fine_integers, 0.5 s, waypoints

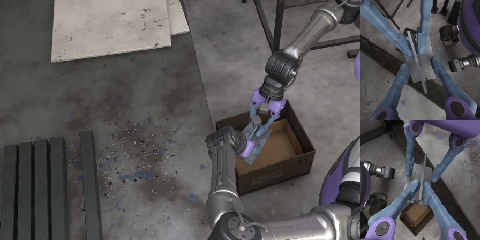R 399 105 857, 0 54 -84, 100 0 0, 4. L 400 146 838, 0 -57 -82, -100 0 0, 49. Camera 18 786 2093, 40 -39 -83, -79 -61 -9
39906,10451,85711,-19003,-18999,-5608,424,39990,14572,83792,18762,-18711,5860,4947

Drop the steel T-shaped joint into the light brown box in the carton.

40446,3352,80923,-20171,-17934,-6028,13,40024,21332,86833,18768,-18706,5849,4947
